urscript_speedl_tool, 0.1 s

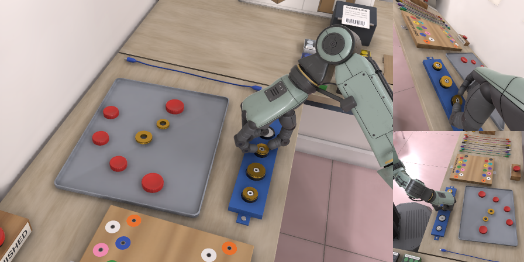R 172 659 643, 0 100 0, -97 0 -24, 12, tips 23 34 130, 24 75 131, 8 54 76, -13 51 67. Camera 681, 4 69 72, 100 -5 0

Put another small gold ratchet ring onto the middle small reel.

speedl(in_tool([0.000, 0.000, 0.000, 0.00, 0.00, 0.00]), a=5)
rq_move(255)
set_thumb([-0.002, -0.026, 0.013])
set_index([-0.005, 0.038, 0.017])
set_middle([0.000, 0.000, 0.000])
set_ring([0.000, 0.000, 0.000])
